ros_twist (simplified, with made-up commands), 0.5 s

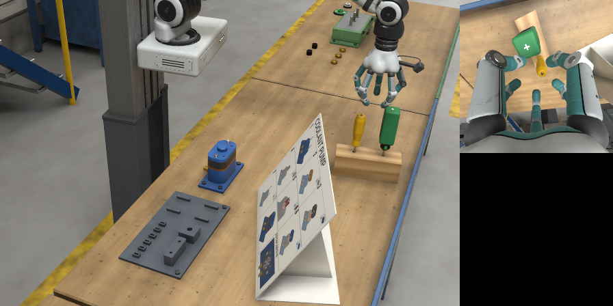R 706 -140 256, 0 -1 -100, -94 -33 1, 63, tips 0 -40 147, 37 -12 146, 23 32 146, -23 32 146, -37 -12 146. Base. Camera 714 -1675 1020, -23 81 -55, 96 29 3

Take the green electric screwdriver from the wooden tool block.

twist: {linear: {x: 0.074, y: -0.009, z: 0.002}, angular: {x: 0.01, y: 0.00, z: -0.47}}
gripper: {position: 0.064}
thumb: {thumb_x: 0.000, thumb_y: 0.000, thumb_z: 0.000}
index: {index_x: 0.000, index_y: 0.000, index_z: 0.000}
middle: {middle_x: 0.000, middle_y: 0.000, middle_z: 0.000}
ring: {ring_x: 0.000, ring_y: 0.000, ring_z: 0.000}
little: {little_x: 0.000, little_y: 0.000, little_z: 0.000}
cmd_vel: {linear: {x: 0.000, y: 0.000}, angular: {z: 0.000}}
